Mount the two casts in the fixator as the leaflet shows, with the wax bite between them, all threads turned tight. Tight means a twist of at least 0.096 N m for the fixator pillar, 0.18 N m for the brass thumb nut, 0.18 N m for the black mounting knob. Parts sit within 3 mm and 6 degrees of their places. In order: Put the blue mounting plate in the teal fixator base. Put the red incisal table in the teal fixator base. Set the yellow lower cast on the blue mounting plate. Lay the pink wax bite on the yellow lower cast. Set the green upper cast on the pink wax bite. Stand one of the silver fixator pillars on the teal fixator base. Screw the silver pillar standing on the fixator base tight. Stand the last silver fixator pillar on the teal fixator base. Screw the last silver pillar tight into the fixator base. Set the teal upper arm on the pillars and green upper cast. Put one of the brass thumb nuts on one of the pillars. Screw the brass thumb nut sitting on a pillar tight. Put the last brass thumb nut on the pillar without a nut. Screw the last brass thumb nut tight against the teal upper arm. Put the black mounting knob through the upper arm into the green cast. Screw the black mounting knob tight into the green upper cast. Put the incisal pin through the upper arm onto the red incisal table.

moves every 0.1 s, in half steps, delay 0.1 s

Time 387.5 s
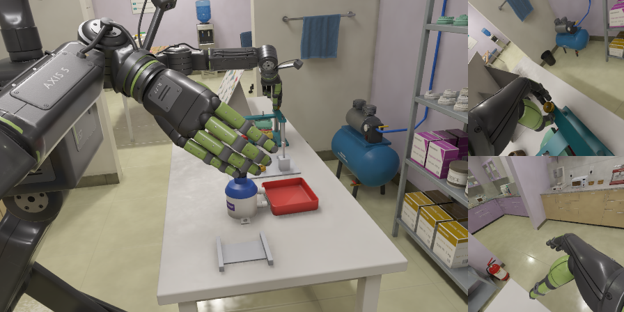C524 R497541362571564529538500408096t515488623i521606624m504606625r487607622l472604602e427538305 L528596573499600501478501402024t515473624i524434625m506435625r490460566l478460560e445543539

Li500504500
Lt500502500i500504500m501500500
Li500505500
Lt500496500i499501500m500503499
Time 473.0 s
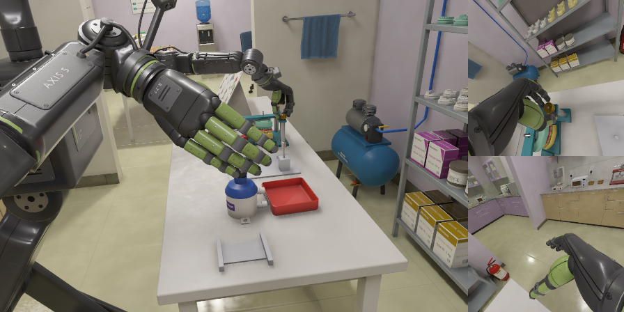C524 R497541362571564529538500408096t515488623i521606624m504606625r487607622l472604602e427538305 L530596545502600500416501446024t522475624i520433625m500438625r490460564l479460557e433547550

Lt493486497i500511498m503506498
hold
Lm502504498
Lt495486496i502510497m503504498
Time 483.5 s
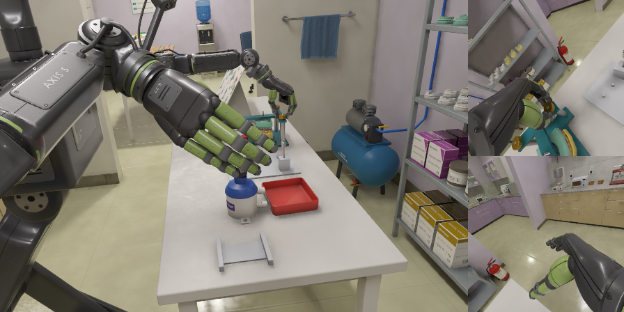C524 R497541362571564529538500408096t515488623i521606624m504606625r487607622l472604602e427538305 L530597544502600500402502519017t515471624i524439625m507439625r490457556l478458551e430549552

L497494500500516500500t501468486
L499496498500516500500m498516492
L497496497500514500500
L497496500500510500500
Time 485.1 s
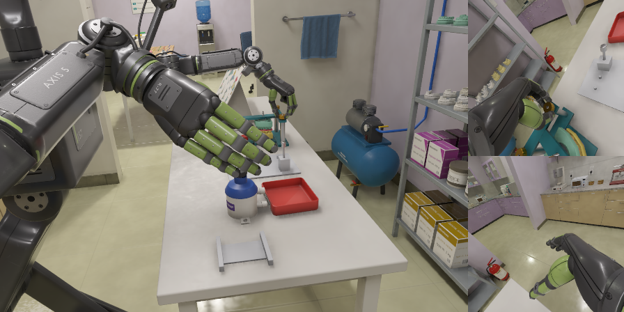C524 R497541362571564529538500408096t515488623i521606624m504606625r487607622l472604602e427538305 L530597544502600500410502543016t517470624i523438625m504440625r490457556l478458551e434550549

L499496498502514499500
L499496498502516499500t496468486
L499496498500516500500
hold
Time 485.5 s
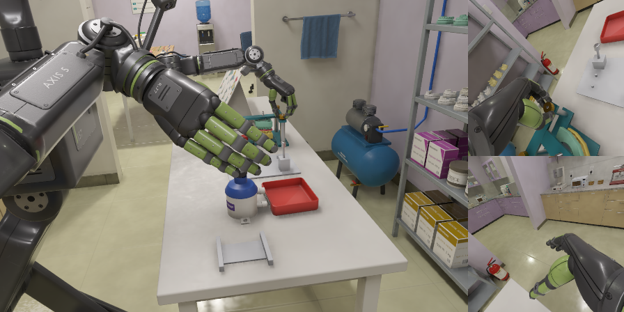C524 R496541362571564529538500408096t515488623i521606624m504606625r487607622l472604602e427538305 L530597544502600500414502551016t516470624i523438625m504440625r490457556l478458551e435550548

L499496498500504500500
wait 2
Lt496483495i499509497m501507497
Lt500499500i500501500m500501500
Lt500502500i500498500m500498500
L497496500t500503500i500496500m499496500
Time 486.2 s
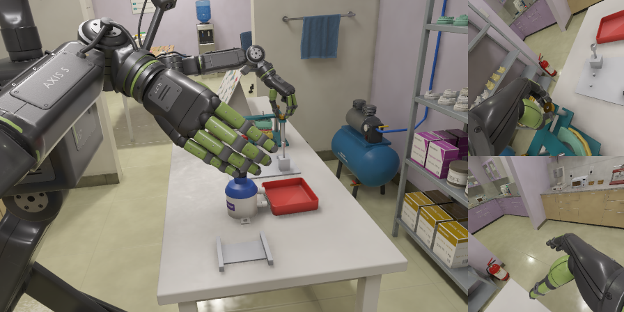C524 R497541362571564529538500408096t515488623i521606624m504606625r487607622l472604602e427538305 L530596544502600499415502553018t517472624i523438625m504440625r490457556l478458551e437550547

Lt499507500i500490500m500489500r500501502l500501501
Lt498507500m501489500r500502506l500501504
Lt498504500i500495500m502493500r500501504l500501503
Lr500501503l501501505
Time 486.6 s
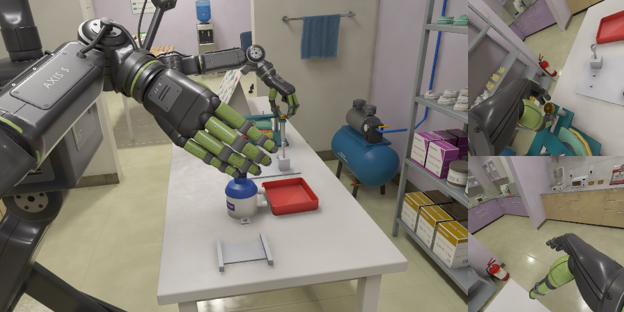C524 R497541362571564529538500408096t515488623i521606624m504606625r487607622l472604602e427538305 L530596544502600499416502554034t516478624i523429626m504430625r490459558l478459553e437550547

Lt499499500i501500500m501500500r500501505
Lm501500500l501501504
Lr500499503
Lr500500502
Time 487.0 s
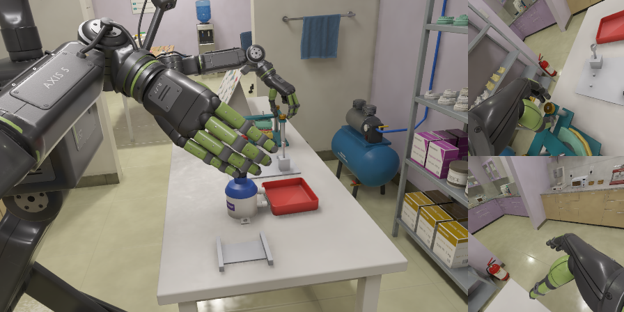C524 R497541362571564529538500408096t515488623i521606624m504606625r487607622l472604602e427538305 L530596544502600499416502554036t515479624i524428625m506428625r490460564l479461558e437550547

Lr500500501l500500501
hold
L497498500500494500500
L498498501500466500500
L497498503498436501500e464492532
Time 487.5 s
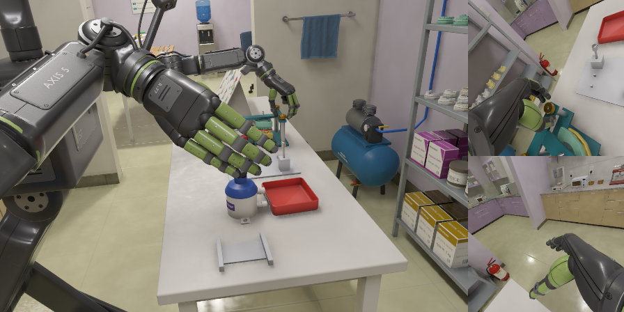C524 R497541362571564529538500408096t515488623i521606624m504606625r487607622l472604602e427538305 L530596544502600500413501549036t515479624i524428625m506428625r490460566l478461560e436550547

L496496498497426500500
L497496497497424500500
L497498497497422500500e497504503
L499498498497414500500e512516490
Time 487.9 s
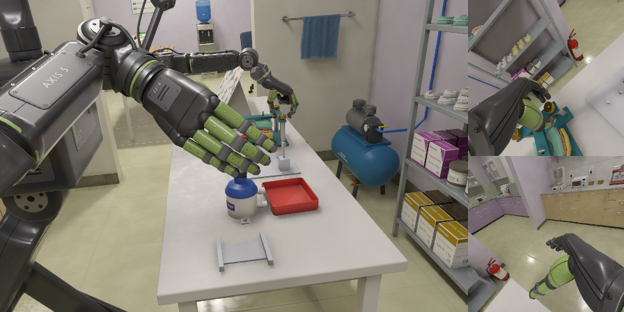C524 R496541362571564529538500408096t515488623i521606624m504606625r487607622l472604602e427538305 L530596544501600500400501495036t515479624i524428625m506428625r490460566l478461560e429548553

L500498500497424500500
L500496500499458498500
L498498501500486500500
hold
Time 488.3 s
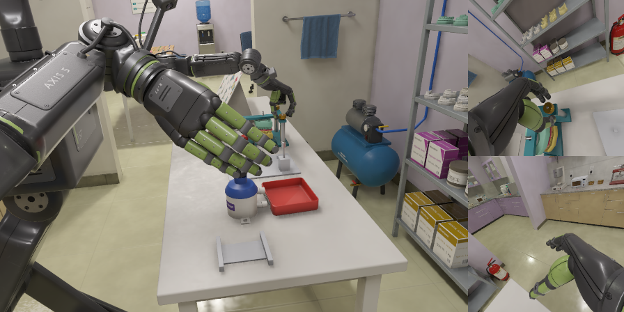C524 R497541361571564529538500408096t515488623i521606624m504606625r487607622l472604602e427538305 L530596544502600500411502454036t515479624i524428625m506428625r490460566l478461560e432550551

hold
L497498500
hold
hold
L497500500
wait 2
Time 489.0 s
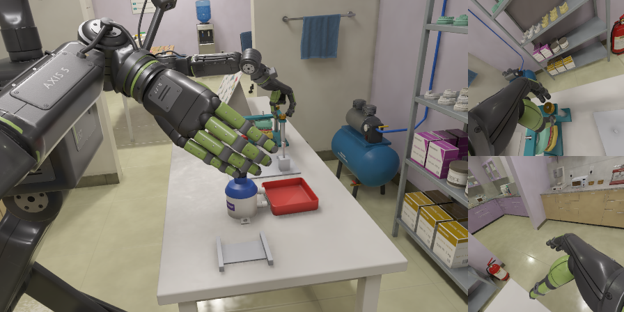C524 R497541362571564529538500408096t515488623i521606624m504606625r487607622l472604602e427538305 L530596544502600500411502454036t515479624i524428625m506428625r490460566l478461560e432550551

hold
Lt500495500i500505500m500505500
hold
Lt500495500i500506500m500505500
Lt500496500i500506500m500505500
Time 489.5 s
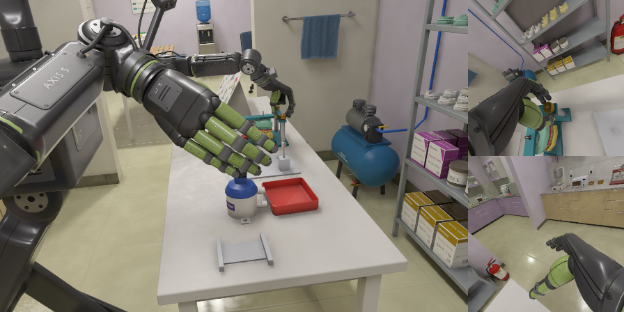C524 R497541362571564529538500408096t515488623i521606624m504606625r487607622l472604602e427538305 L530597544502600500411502454027t515475624i524432625m506432625r490460566l478461560e432550551

Lt500496500i500506500m500505500
Lt500496500i500506500m500505500
Lt500498499i499502499m500501499
Lt501491497i499504498m500503498r500500499l500500499
Lt501485495i498507497m500506497r500500497l501500497
Lt501483495i499509497m500507497
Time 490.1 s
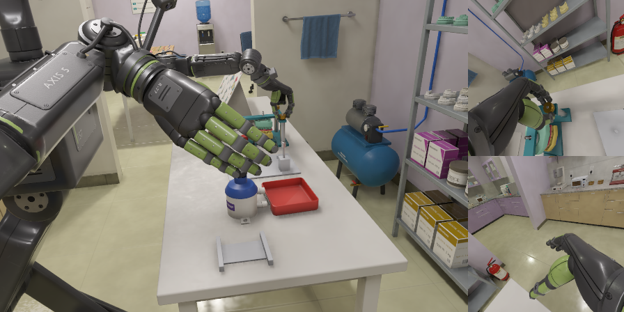C524 R497541362571564529538500408096t515488623i521606624m504606625r487607622l472604602e427538305 L530597544502600500411502454020t515472624i524437625m506436625r490460566l478461559e432550551

Lr500500497l501499497
Lr500500497l501500498
Ll500500498
Lr500500497l500500498
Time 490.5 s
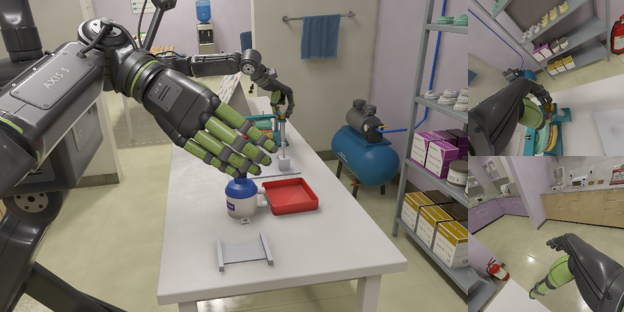C524 R497541362571564529538500408096t515488623i521606624m504606625r487607622l472604602e427538305 L530597544502600500411502454019t515471624i525438625m507437625r490460561l479460555e432550551

hold
Lr500499497l500499498
hold
L498496501
L498494501r500499499l500499498
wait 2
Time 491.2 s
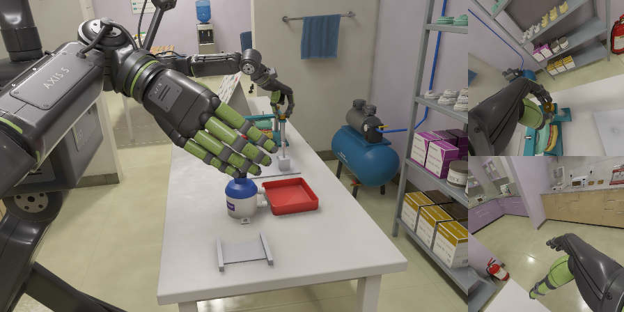C524 R497541361571564529538500408096t515488623i521606624m504606625r487607622l472604602e427538305 L530597544502600500411502454019t515471624i525438625m507437625r490459557l478459552e432550551

L498494501500508500500t501480494i498510497m499508497r499499499
L498494501500514500500t503471489i497515495m499513495
L498494501502516499500t503470488m499514494r500499499
L498494501502518499500t502469487i497516494m499514494
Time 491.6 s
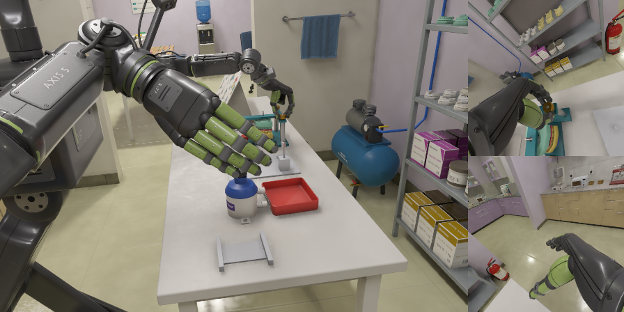C524 R497541362571564529538500408096t515488623i521606624m504606625r487607622l472604602e427538305 L530597544502600500408501460017t517470624i524439625m506438625r490458556l478459551e432550551

L498496501499518498500
L498494501499516498500t500469487
hold
hold
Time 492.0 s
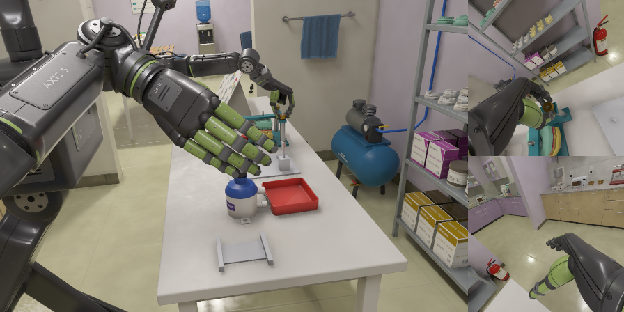C524 R497541362571564529538500408096t515488623i521606624m504606625r487607622l472604602e427538305 L530597544502600499404502471016t518470624i525439625m505438624r490458556l478459551e430550552

hold
L498496501502508499500
L498496501502514499500t498469487m501513494
L498494501500516500500
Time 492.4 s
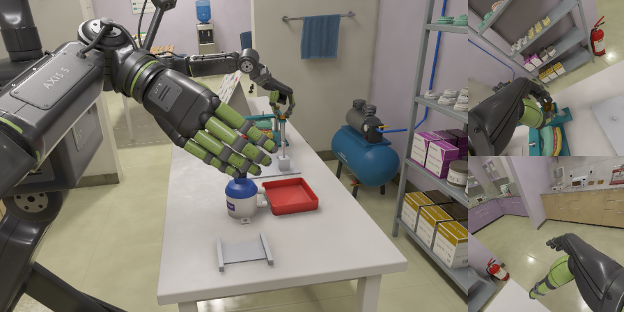C524 R497541361571564529538500408096t515488623i521606624m504606625r487607622l472604602e427538305 L530597544502600500403502475016t518470624i525439625m505439624r490457556l478459551e430551552

L500494500500516500500
hold
hold
hold
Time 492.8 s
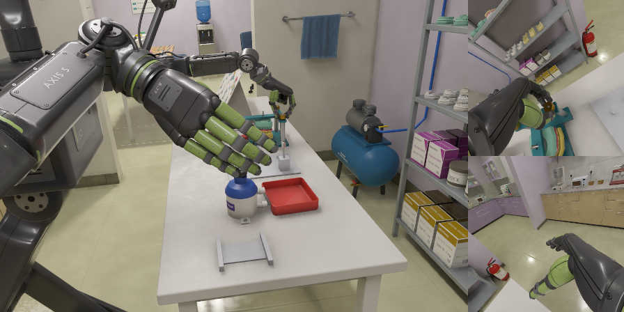C524 R497541362571564529538500408096t515488623i521606624m504606625r487607622l472604602e427538305 L530597545502600500401502483016t517470624i525439625m506439624r490457556l478459551e430551553

L499496498502508499500t498467486i496517494
L499496498502516499500t498467485
L499494498499518498500
L499496498499516498500t497467485i497518493
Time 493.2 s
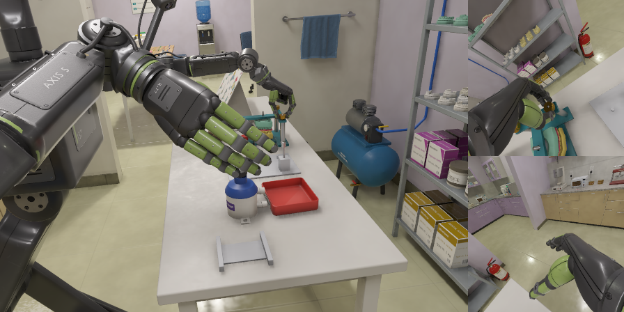C524 R497541362571564529538500408096t515488623i521606624m504606625r487607622l472604602e427538305 L530597545502600500401502490016t518470624i524438626m506439624r490457556l478459551e429551553

L499496498500510500500
hold
hold
L500496497500510500500
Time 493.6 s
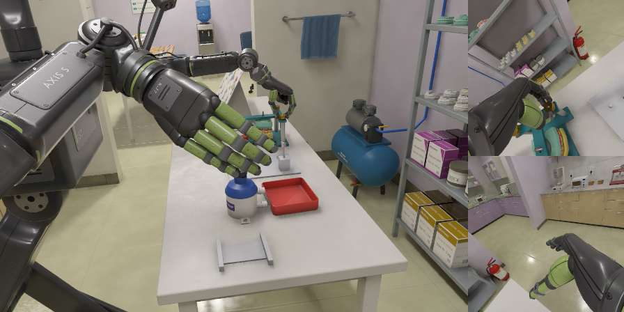C524 R497541362571564529538500408096t515488623i521606624m504606625r487607622l472604602e427538305 L530597545502600500400502495016t517470624i524438626m506439624r490457556l478459551e429551553

L500496497500516500500
L499496498502512499500
Lt496467485
hold
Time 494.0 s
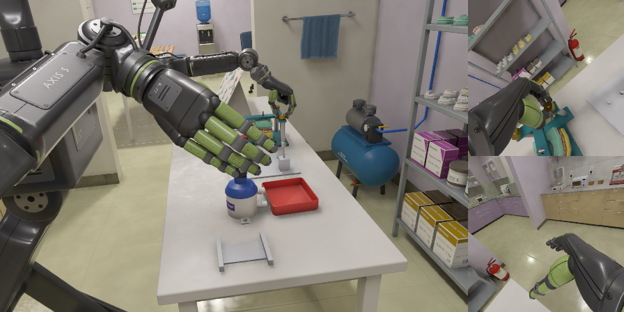C524 R497541362571564529538500408096t515488623i521606624m504606625r487607622l472604602e427538305 L530597545502600500400502503016t518470624i524438626m506439624r490457556l478459551e429551553

hold
L500496497500508500500t495467486
L500496497500514500500
hold
hold
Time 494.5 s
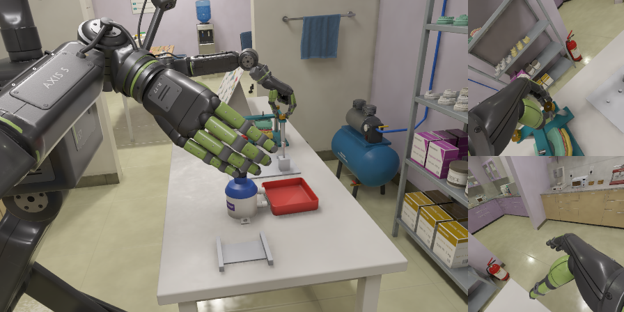C524 R496541362571564529538500408096t515488623i521606624m504606625r487607622l472604602e427538305 L530597545502600500400502507016t517470624i524438626m506439624r490457556l478459551e430552552

hold
L499496498500508500500
L499496498500512500500t494467485
hold
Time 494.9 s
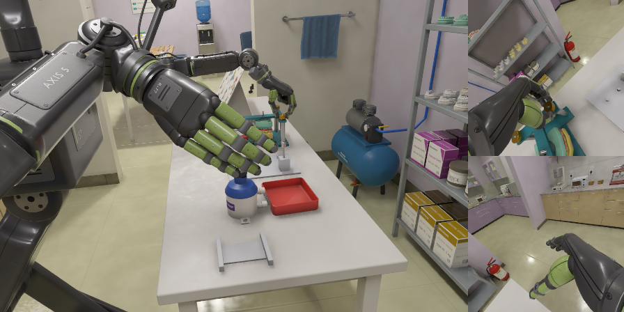C524 R497541362571564529538500408096t515488623i521606624m504606625r487607622l472604602e427538305 L530597545502600500400502510016t517470624i524438626m506439624r490457556l478459551e430552552

hold
Lt497475491i498514495m500509496
Lt498491498i499505499m500503499
Lt500501500i500499500m500499500
Lt500503500i500497500m500496500
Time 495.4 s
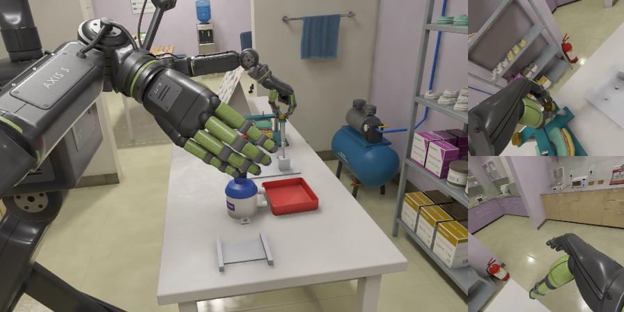C524 R497541362571564529538500408096t515488623i521606624m504606625r487607622l472604602e427538305 L530596545502600500401502512017t517471624i525437626m506439625r490457556l478459551e430552552

L497496497t500504500i500495500m500495500
Lt498508499i499490499m500489500r500500503l500500503
L497498500i499493500m500492501r500501504l500501503
Lt498503500r500502507l501502506
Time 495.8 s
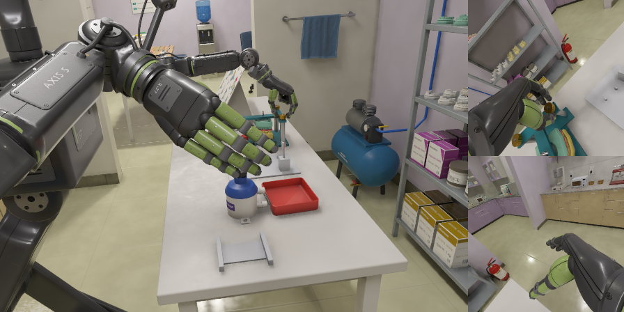C524 R497541362571564529538500408096t515488623i521606624m504606625r487607622l472604602e427538305 L530596544502600500401502513029t517476624i524431626m506433625r490458557l478459551e430552552

Lr500501504l500501504
Lr500500503l500500503
Lr500500502l500500502
Lr500501503
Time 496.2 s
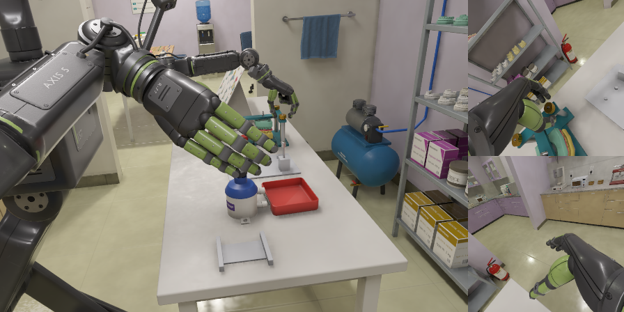C524 R497541362571564529538500408096t515488623i521606624m504606625r487607622l472604602e427538305 L530596544502600500401502513037t515479624i524427626m506428626r490459563l478460557e430552552

Lr500500502
L497494500t500504500i500496500m500496500r500500502l501500501
L497474500
L496454498500498500500t500503500
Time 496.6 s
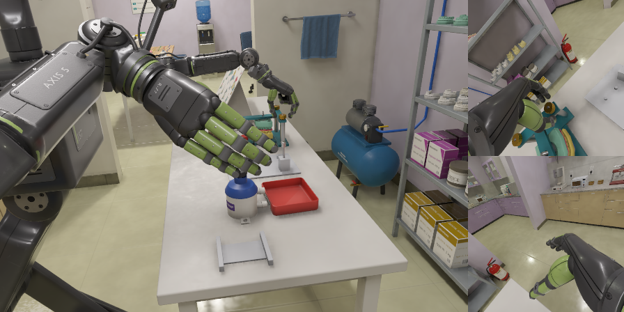C524 R497541362571564529538500408096t515488623i521606624m504606625r487607622l472604602e427538305 L530595544502600500401502513040t515481624i524425626m506426626r490459566l479460559e430552552

L487448487500488500500l500501501e493476508
L476452476500476500500e481476515
L463470463500468500500e474482518
L454490452498464501500
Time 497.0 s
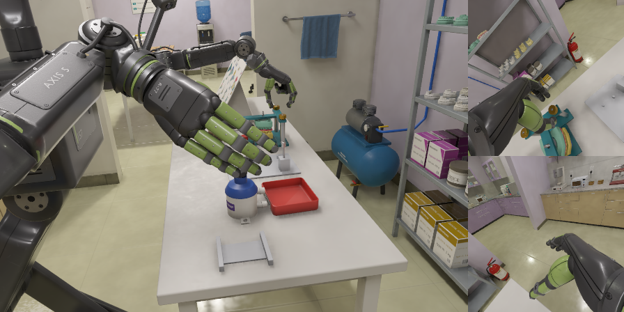C524 R497541362571564529538500408096t515488623i521606624m504606625r487607622l472604602e427538305 L527585541502600500400502500044t515483624i524423626m506424626r490460566l479461560e428547554

L450500448498464501500
L450504448498464501500
L453512448498464501500
L453518448497462503500
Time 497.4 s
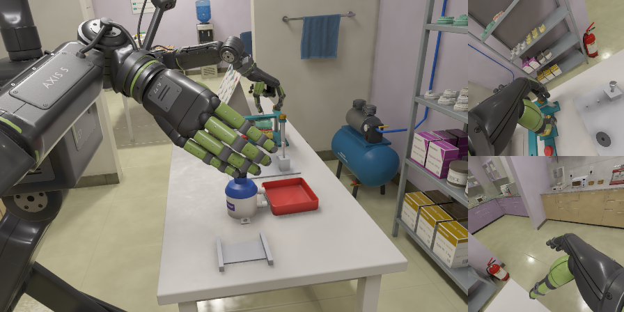C524 R497541362571564529538500408096t515488623i521606624m504606625r487607622l472604602e427538305 L516586529502600500404502473044t515483624i524423626m506424626r490460566l479461560e423546557

L456528451497462503500
L459536456498464501500
L461542457500464503500
L464546462500464503500
